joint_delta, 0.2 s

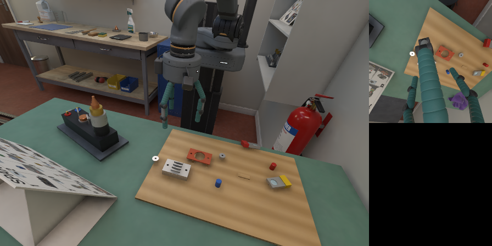R joints -37 50 35 100 -14 52 84, 558 7 182, 0 0 -100, -93 36 0, 111. Torso joints 888. Base. Camera 1008 124 507, -78 -16 -60, -26 96 8

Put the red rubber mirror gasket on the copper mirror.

R453499536534523417504500 B500500500
